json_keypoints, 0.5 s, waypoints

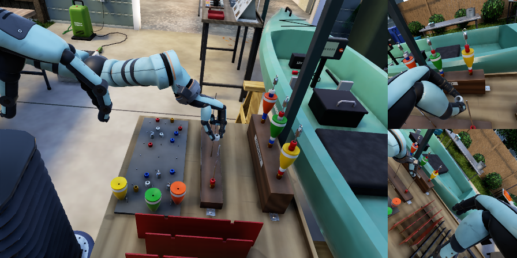R 407 -229 446, 0 0 -100, 100 0 0, 81, tips 13 -10 103, 18 89 104, 3 90 105. L 668 -17 215, 17 -47 -87, -94 -34 0, 5, tips 13 -25 104, 14 -47 106, 5 -38 53. Base. Camera 515 -477 616, 15 76 -63, 99 -14 7
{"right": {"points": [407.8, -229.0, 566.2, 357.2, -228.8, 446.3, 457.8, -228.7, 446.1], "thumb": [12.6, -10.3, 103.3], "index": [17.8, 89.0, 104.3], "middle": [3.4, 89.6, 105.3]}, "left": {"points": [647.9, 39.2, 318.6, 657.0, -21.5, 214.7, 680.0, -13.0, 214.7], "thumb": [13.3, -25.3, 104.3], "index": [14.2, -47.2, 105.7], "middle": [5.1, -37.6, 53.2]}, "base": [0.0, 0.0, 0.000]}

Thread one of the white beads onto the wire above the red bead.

{"right": {"points": [408.0, -229.5, 566.0, 357.4, -229.6, 446.1, 458.0, -229.5, 445.8]}, "left": {"points": [655.3, 27.2, 310.5, 666.7, -32.9, 206.7, 685.4, -26.0, 206.7], "thumb": [14.2, -37.2, 101.0], "index": [15.6, -35.9, 101.5], "middle": [5.1, -36.6, 54.4]}, "base": [0.0, -0.3, 0.000]}
